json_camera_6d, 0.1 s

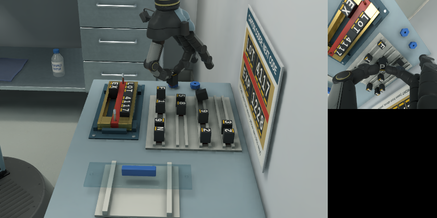R 23 -91 1054, 8 86 51, 76 -38 52, 12, tips 0 -19 158, 30 105 172, 0 17 160, -30 104 172. Base. Camera 572, 2 -85 -52
{"arm": {"position": [0.023, -0.091, 1.054], "rotation": [-0.644, -0.348, 0.681, 0.761, -0.384, 0.523], "gripper": 0.012, "thumb": [0.000, -0.019, 0.158], "index": [0.030, 0.105, 0.172], "middle": [0.000, 0.017, 0.160], "ring": [-0.030, 0.104, 0.172]}, "base": [0.000, 0.000, 0.000]}

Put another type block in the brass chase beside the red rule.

{"arm": {"position": [-0.019, -0.086, 1.044], "rotation": [-0.229, -0.494, 0.839, 0.973, -0.148, 0.178], "gripper": 0.000, "thumb": [0.000, -0.015, 0.156], "index": [0.030, 0.103, 0.173], "middle": [0.000, 0.010, 0.157], "ring": [-0.030, 0.099, 0.174]}, "base": [0.000, 0.000, 0.000]}
